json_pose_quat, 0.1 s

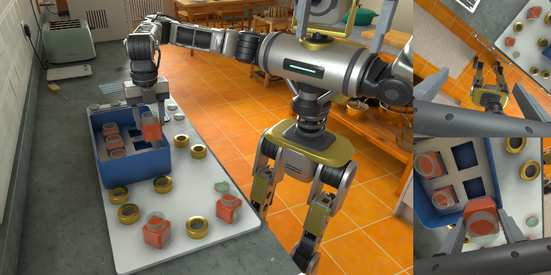R 435 -267 186, 0 1 -100, -89 46 0, 54. L 369 163 480, 0 0 -100, 0 -100 0, 110. Base. Camera 878 343 615, -62 -56 -54, -67 74 -1
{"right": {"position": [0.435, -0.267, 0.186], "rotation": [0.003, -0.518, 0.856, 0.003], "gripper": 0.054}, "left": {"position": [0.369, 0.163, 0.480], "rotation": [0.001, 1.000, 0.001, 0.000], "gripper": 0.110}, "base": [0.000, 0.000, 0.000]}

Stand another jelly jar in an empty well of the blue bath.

{"right": {"position": [0.436, -0.295, 0.147], "rotation": [-0.001, -0.525, 0.851, 0.002], "gripper": 0.043}}
